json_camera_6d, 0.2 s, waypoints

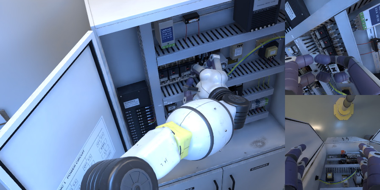R 603 -117 901, 16 72 68, -96 26 -6, 202, tips 29 -117 235, 29 116 235, -29 116 235, -29 -116 235. L 213 -92 1164, -20 -42 88, 20 -90 -39, 0, tips 0 0 235, 29 -18 173, -29 -18 173, -29 18 173. Camera 2049, -16 -72 -68
{"right": {"position": [0.603, -0.117, 0.901], "rotation": [0.220, 0.644, -0.733, -0.963, 0.264, -0.057], "gripper": 0.202, "thumb": [0.029, -0.117, 0.235], "index": [0.029, 0.116, 0.235], "middle": [-0.029, 0.116, 0.235], "ring": [-0.029, -0.116, 0.235]}, "left": {"position": [0.213, -0.092, 1.164], "rotation": [-0.961, -0.097, -0.261, 0.196, -0.901, -0.388], "gripper": 0.000, "thumb": [0.000, 0.000, 0.235], "index": [0.029, -0.018, 0.173], "middle": [-0.029, -0.018, 0.173], "ring": [-0.029, 0.018, 0.173]}}

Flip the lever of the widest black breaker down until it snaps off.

{"right": {"position": [0.602, -0.117, 0.901], "rotation": [0.220, 0.643, -0.733, -0.963, 0.263, -0.058], "gripper": 0.202, "thumb": [0.029, -0.117, 0.235], "index": [0.029, 0.116, 0.235], "middle": [-0.029, 0.116, 0.235], "ring": [-0.029, -0.116, 0.235]}, "left": {"position": [0.206, -0.108, 1.182], "rotation": [-0.960, -0.096, -0.261, 0.197, -0.898, -0.393], "gripper": 0.000, "thumb": [0.000, 0.000, 0.234], "index": [0.029, -0.018, 0.173], "middle": [-0.029, -0.018, 0.174], "ring": [-0.029, 0.018, 0.173]}}
